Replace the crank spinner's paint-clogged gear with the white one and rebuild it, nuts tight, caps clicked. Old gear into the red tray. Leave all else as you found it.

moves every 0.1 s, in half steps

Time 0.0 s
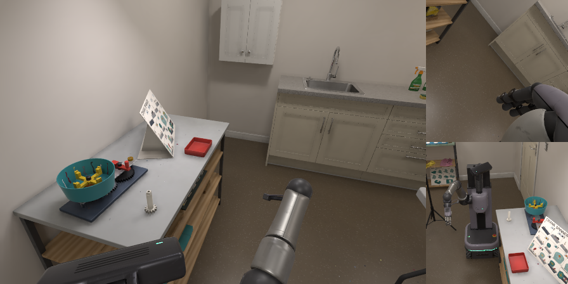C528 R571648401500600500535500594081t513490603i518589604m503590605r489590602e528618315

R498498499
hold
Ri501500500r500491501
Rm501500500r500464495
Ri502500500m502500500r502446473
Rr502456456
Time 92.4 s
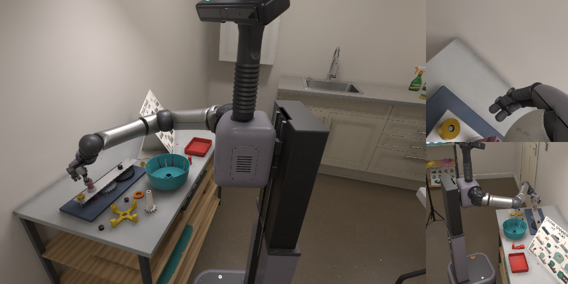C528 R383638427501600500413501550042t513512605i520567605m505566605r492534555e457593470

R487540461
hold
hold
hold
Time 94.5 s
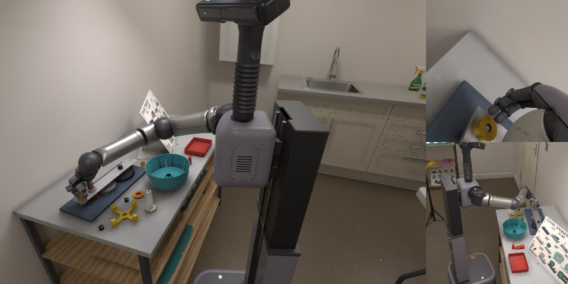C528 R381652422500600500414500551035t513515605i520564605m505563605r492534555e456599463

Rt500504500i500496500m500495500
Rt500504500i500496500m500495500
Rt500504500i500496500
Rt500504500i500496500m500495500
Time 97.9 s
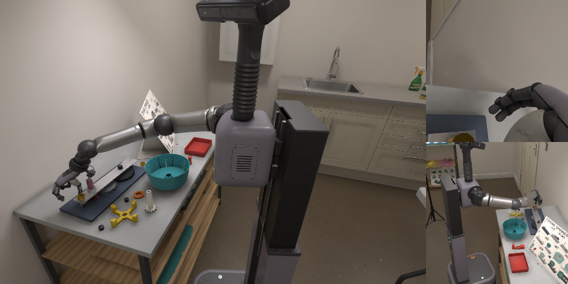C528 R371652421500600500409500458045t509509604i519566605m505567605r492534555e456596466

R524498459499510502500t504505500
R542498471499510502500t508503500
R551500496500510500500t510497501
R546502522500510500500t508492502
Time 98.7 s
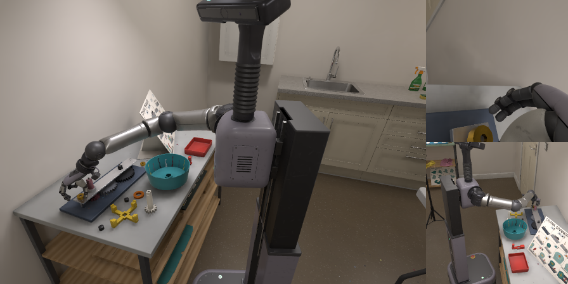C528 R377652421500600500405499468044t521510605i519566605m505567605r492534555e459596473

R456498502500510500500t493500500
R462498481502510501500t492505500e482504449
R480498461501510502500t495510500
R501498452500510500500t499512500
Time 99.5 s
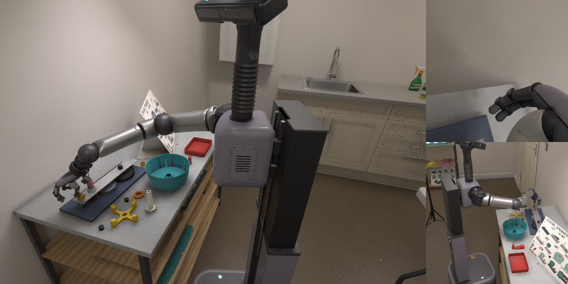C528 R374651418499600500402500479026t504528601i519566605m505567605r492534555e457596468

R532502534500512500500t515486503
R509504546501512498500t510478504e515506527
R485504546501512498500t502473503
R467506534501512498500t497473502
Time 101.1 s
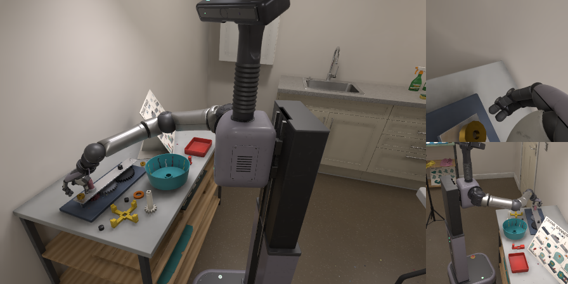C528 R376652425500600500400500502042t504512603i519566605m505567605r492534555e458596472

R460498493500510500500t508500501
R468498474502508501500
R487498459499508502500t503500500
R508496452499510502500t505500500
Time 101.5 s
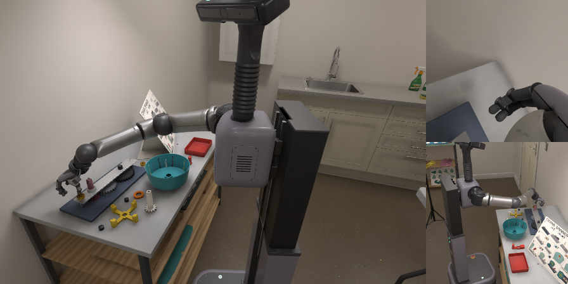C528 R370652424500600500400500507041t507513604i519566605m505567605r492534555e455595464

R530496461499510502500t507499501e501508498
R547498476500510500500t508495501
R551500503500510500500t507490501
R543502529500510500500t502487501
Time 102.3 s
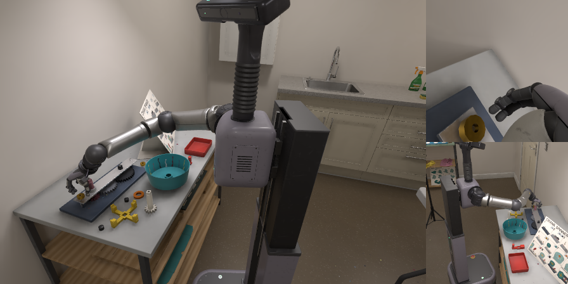C528 R378651426500600500402500518047t516507605i519566605m505567605r492534555e458595473

Rt498505500
hold
Rt499503500
hold
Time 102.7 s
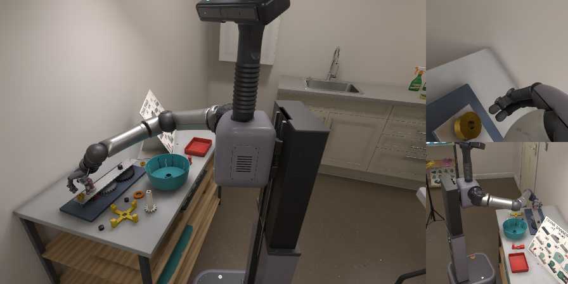C528 R379651428500600500402500518042t513512605i519566605m505567605r492534555e459595473

R497500497
R487500496
R474500497
R461498497
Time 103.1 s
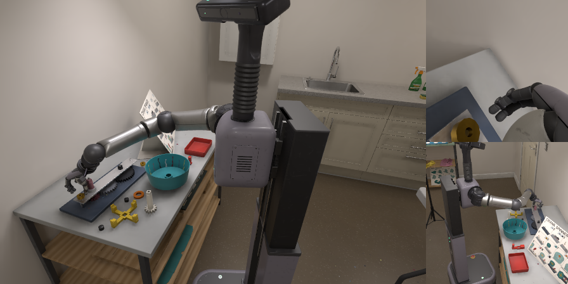C528 R376652427500600500402500518042t513512605i519566605m505567605r492534555e458595471

R458498488
R464498473e482504447
R481498459e485506452
R500498450t504501500e491506466
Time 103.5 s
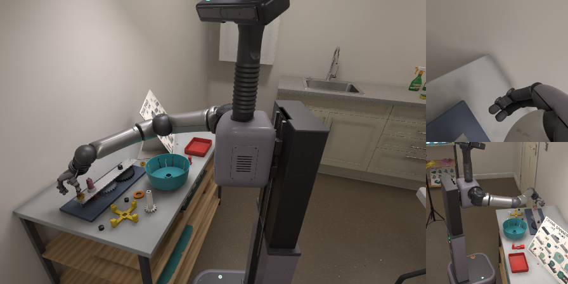C528 R370652425500600500402500518040t508514604i519566605m505567605r492534555e455595464

R522498454t506498500e497506489
R543498467t507495501
R550500492t506490501
R546502520t502488501
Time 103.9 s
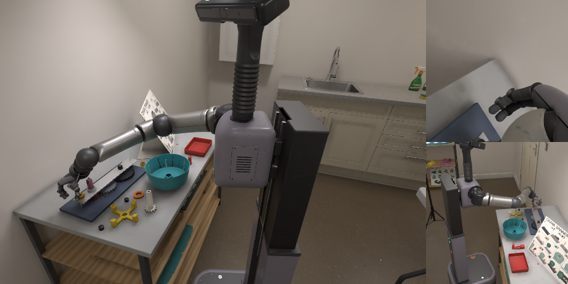C528 R375651419500600500402500518038t518516604i519566605m505567605r492534555e455596464

R528500539t498489500
R505500547t497493500
R482500541t495497500
R464498523t496501500
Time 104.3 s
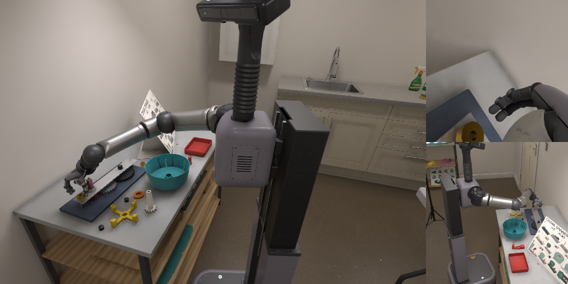C528 R377651426500600500402500518048t515505604i519566605m505567605r492534555e457595470

R458498500t497503500
R463496477t499505500
R478496460t501506500e484506449
R500496450t504507501
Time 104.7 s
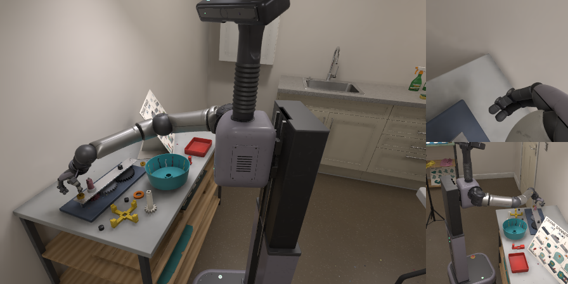C528 R370651426500600500402500518046t506508604i519566605m505567605r492534555e455595464

R520498452t507506501
R540498462t510501501
R550500486t511494501
R548502514t508488502
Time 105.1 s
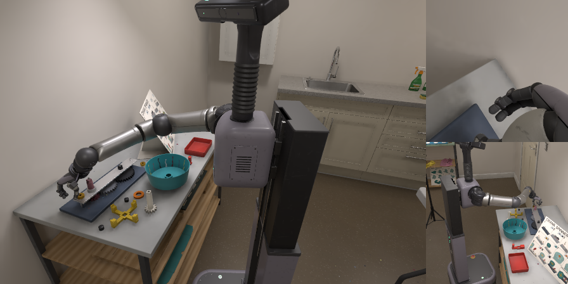C528 R375651419499600500402499518032t518522603i519566605m505567605r492534555e455595464

R533502537t503485502
R509502548t498487501
R485500544t495490500
R464500529t493496500
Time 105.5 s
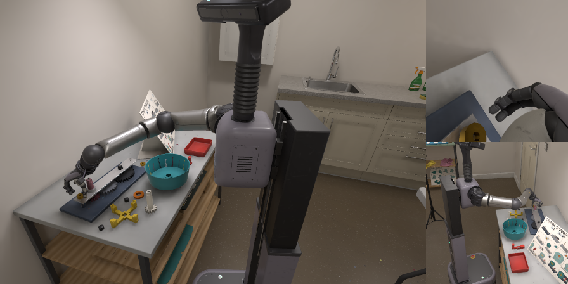C528 R376651426500600499402500518051t520502604i519566605m505567605r492534555e457595470

R458498507t492502500e487504465
R459498482t492508500e484506449
R473498463t496513500
R496498451t502514500
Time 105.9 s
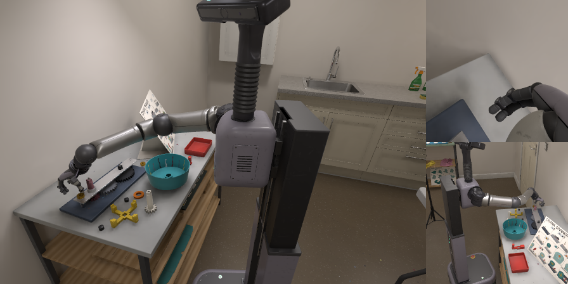C528 R370651425500600500402500518048t503506603i519566605m505567605r492534555e455595464

R518498453t507513501
R538498461t512508501
R547498481500502500500t516501502
R549500504t516491503
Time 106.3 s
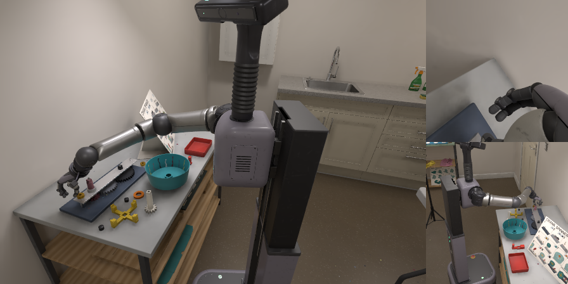C528 R374651420499600500402499518023t513531601i519566605m505567605r492534555e455595464

R542502529t511483503
R531502544t504476504e519506547
R519502547t497474503
R510504538t491479502
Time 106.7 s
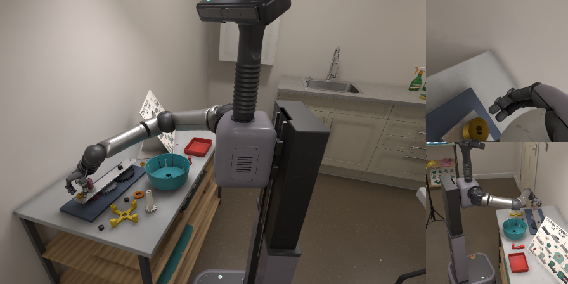C528 R379651426500600500402500519046t523508605i519566605m505567605r492534555e458595471

Rt491490500
R501500502t492503500
Rt494508500
Rt496509500
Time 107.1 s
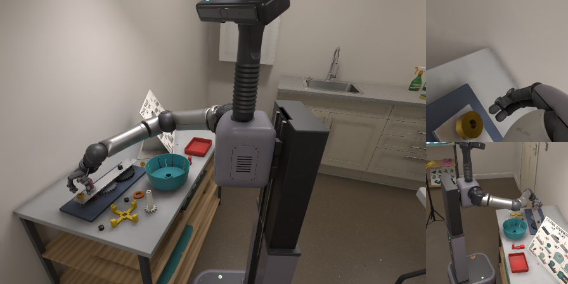C528 R379651428500600500402500519047t514507605i519566605m505567605r492534555e459595473

hold
R501498498
R506498487
R509496476
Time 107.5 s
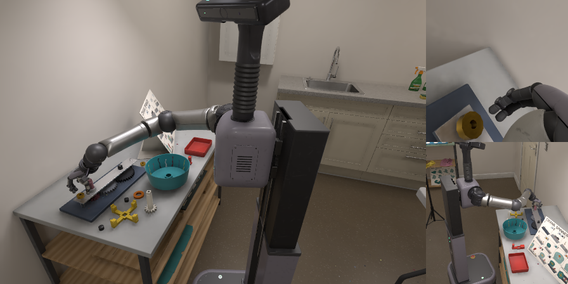C528 R379651427500600500402500519042t512512605i519566605m505567605r492534555e459595473

R513496468
R513494468
R511496476
hold
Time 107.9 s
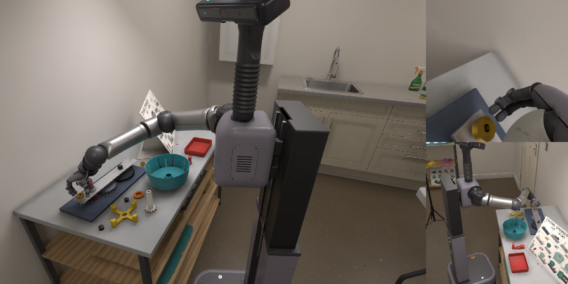C528 R381651422500600500402500519042t512512605i519566605m505567605r492534555e458595471

hold
Rt500503500i500496500m500496500
Rt500504500m500495500
Rt500504500i500495500m500495500
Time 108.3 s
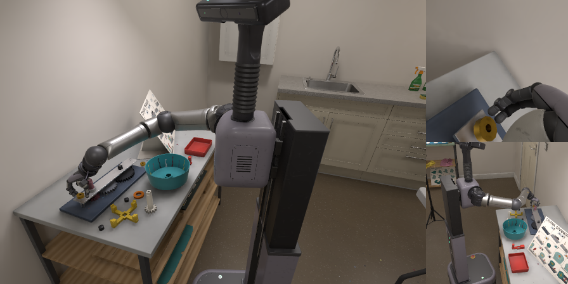C528 R381651422500600500402500519036t513514605i519563605m505563605r492534555e458595471

Rt500505500i500496500m500495500
Rt500505500i500496500m500495500
Rt500505500i501496500m500495500
Rt500505500i500496500m500495500
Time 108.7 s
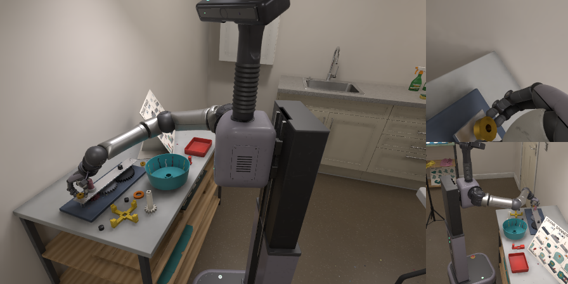C528 R381651422500600500402500519025t513520605i520558605m505557605r492534555e458595471

Rt500505500i500496500m500495500
Rt500505500i500496500m500495500
Rt500500499i500501500m500495500
Rt500508498i500498499m500498499
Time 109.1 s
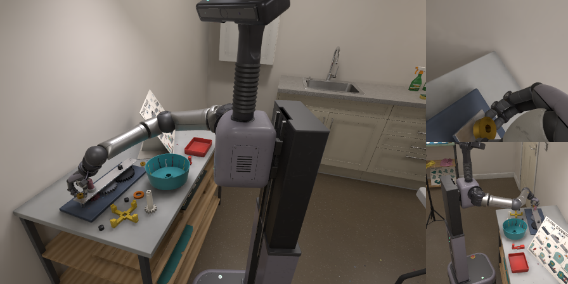C528 R381650422500600500402500519021t513521605i520556605m505553606r492534555e458595471

Rt501515495i499494498m500495497r500500498
R502498499500492500500t501516496
R502498499500456500500t501514496r500500497
R501496498500422500500i499493499m500494498e518498539
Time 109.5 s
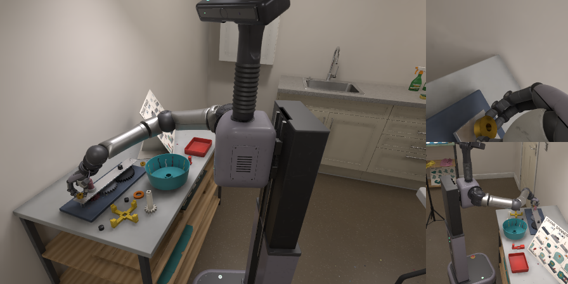C528 R381651422500600500400500507018t512524604i520556605m505554605r492534553e458595472

R501488498500428500500r500500498
R501476498499454502500t502514496i499492498m500493497r500500498
R502460499t502516495i499491497m499492496r500500498
R503450497r500500498
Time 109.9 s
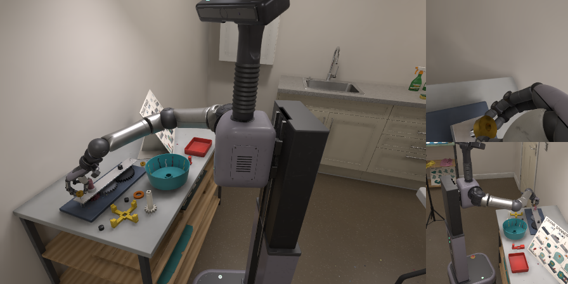C528 R381647422500600500402500480018t513524604i520555605m505553604r492534550e460594477

R502458499500500500500t502517495r500500498
Rr500501498
hold
Rt502518494i499491497r500501498
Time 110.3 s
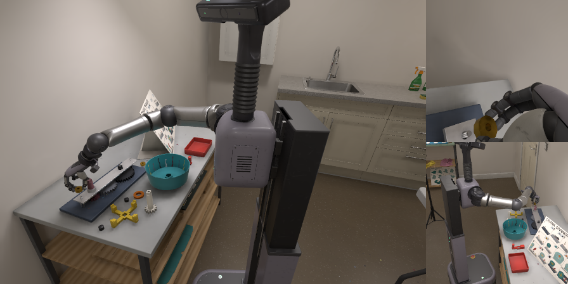C528 R381643422500600500402500480018t513524604i520555605m504553604r492535548e460591477

hold
Rr500501499
R518500487500494500500t502516495m501493498
R549506468498484499500t501515496i498492498m501494498
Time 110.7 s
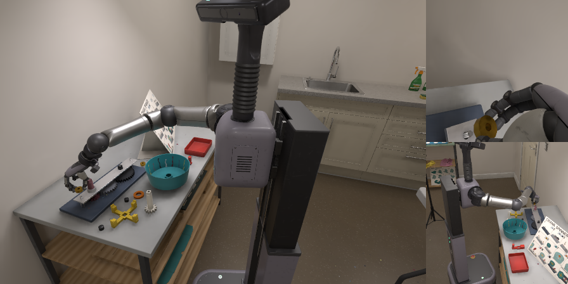C528 R382643421500600500402500479018t513524604i521555605m505553605r492536547e460591478

R582514449498474499500t501514496e517512526
R603518439496466499500t501513496i498493498e522516531
R614520431497462497500i499493498m499494498e521520527
R616522430497462497500m499495498
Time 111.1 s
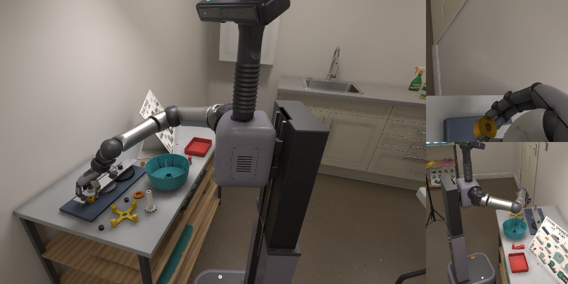C528 R398646412501600498408500461018t513524604i520556605m505553605r492536547e463593482

R617522428497460497500t501512496
R617522428497460497500t501512497
R613526429495460496500
R610538432495458496500e506528495
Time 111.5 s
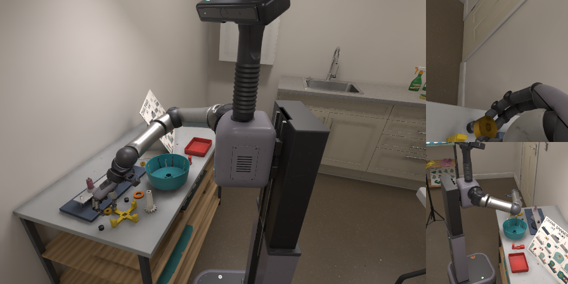C528 R417650400503600497419500442018t513524604i520556605m505553605r492536547e465595484

R592556443495462496500
R567576457497466497500
R539578474496476499500
R518568487
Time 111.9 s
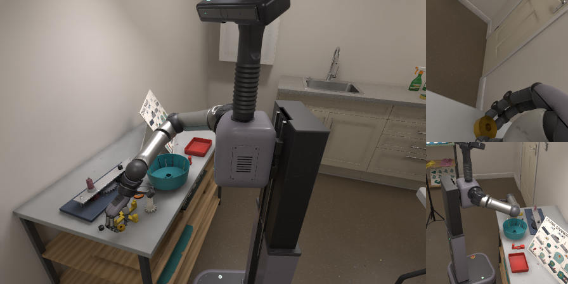C528 R427662393505600495431500428018t513524604i520556605m505553605r492536547e465601482

R507546496t500506498i500497499m500498499
Rt500500499i500499500m500499500
Rt500498500i500502500m500501500
Rt500498500i500503500m500503500
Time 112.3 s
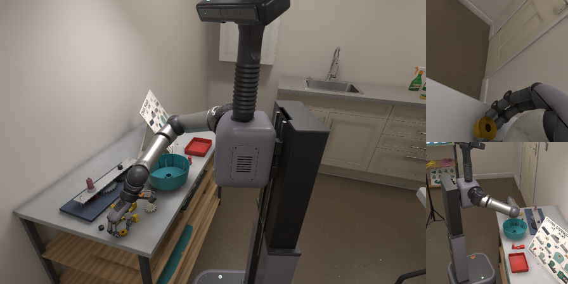C528 R428666393505600495432499427022t512521604i520557605m505554605r492536547e466604481

Rt500497500i500504500m500504500
Rt500492500i500508500m500509500r500499502
Rt500491500i500507500m500510500r500499504
Ri500506500r500498505
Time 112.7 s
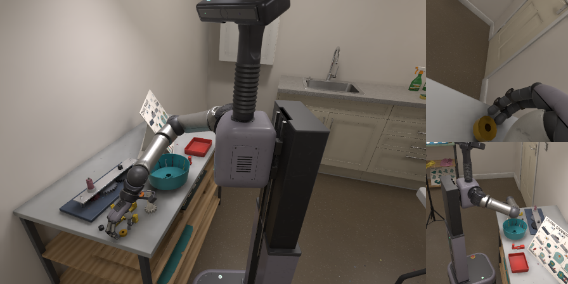C528 R428666393505600495432499427038t512514604i520565605m505564605r492535550e466604481

Rt500497500r500499505
Rr500499504
Rr500500503
hold
Rr500500501
hold
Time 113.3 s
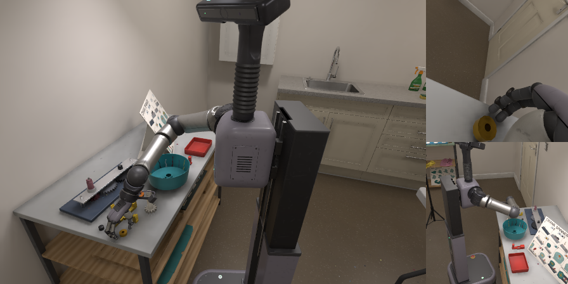C528 R428666393505600495432499427042t512512604i520567605m505566605r492534555e466604481

hold
R501470498502504501500
R500440500502512501500t500496500i500504500m501505500
R495412509502522501500t500489500i500511500m501512500e499470516
R489406524502530501500e503468520
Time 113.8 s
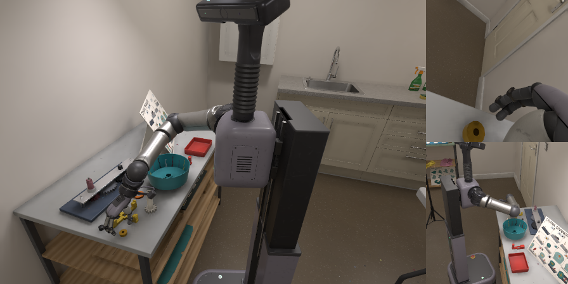C528 R428661393504600495429499430045t512511604i520569605m505568605r492534555e466601482

R476420545502538501500m500507500e511472528
R467442563502542501500
R456466579504546499500
R451478588504546499500
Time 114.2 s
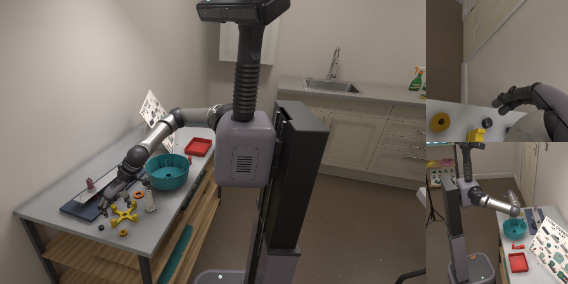C528 R423648403503600495414500449063t512501604i520577605m505578605r492534555e468596488

R448484593504546499500
R447486597504546501500e526490533
R447486597504548501500e523490528
R449488597504548501500e524496526
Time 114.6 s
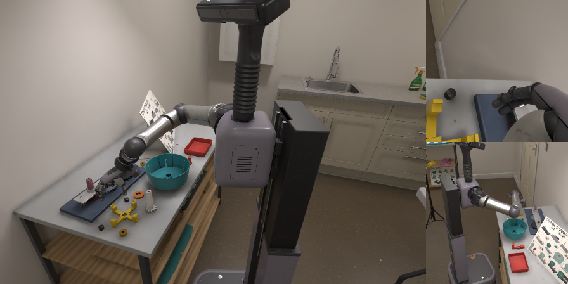C528 R414646419502600497404501473064t512501604i520577605m505578605r492534555e472594493

R447488597504548501500
R447488597504546501500
R447488597504546501500
R447486597504546501500
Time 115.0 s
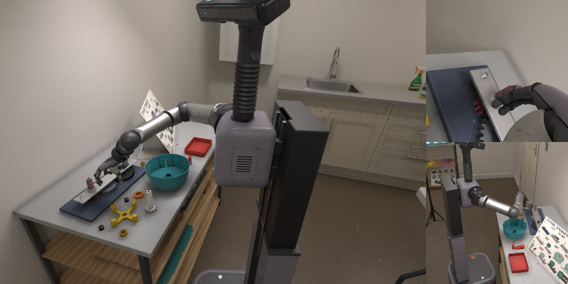C528 R405644435501600498400501500064t512501604i520577605m505578605r492534555e474592496

R447486597504546501500
R448488593504546501500
R459504577504542501500e499504498
R469518557504536501500
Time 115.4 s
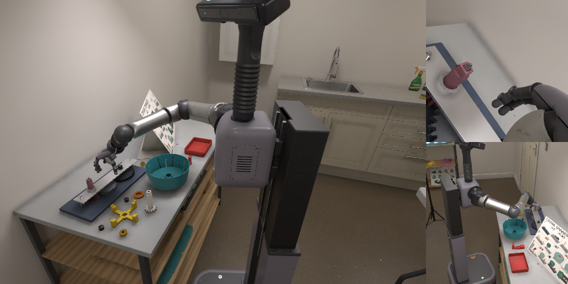C528 R396643451500600499403501526064t512501604i520577605m505578605r492534555e475591496

R482520534502524501500
hold
hold
hold
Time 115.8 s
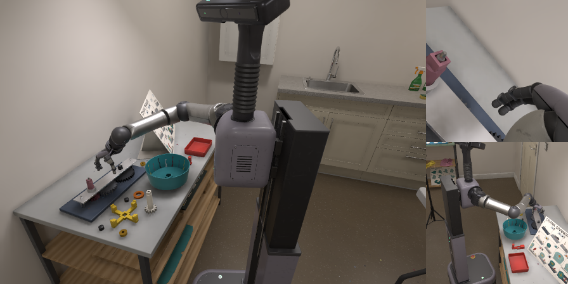C528 R394645455500600500407500536064t512501604i520577605m505578605r492534555e474592495

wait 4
R501498496
hold
hold
hold
R501520498
R501540496
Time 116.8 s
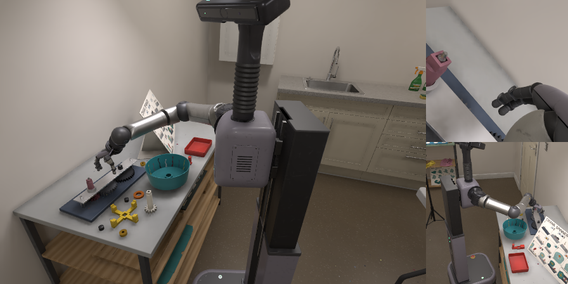C528 R393646455500600500407500536064t512501604i520577605m505578605r492534555e474592495

R501554496
R503554497
R502538499
hold
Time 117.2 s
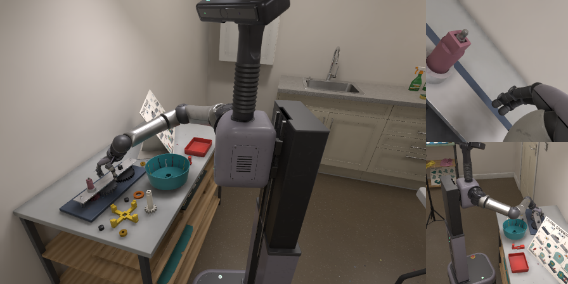C528 R394654455500600500407500536064t512501604i520577605m505578605r492534555e473595494

hold
Rt500506500i500495500m500496500
Rt500507500i500494500m500495500
Ri500494500m500495500
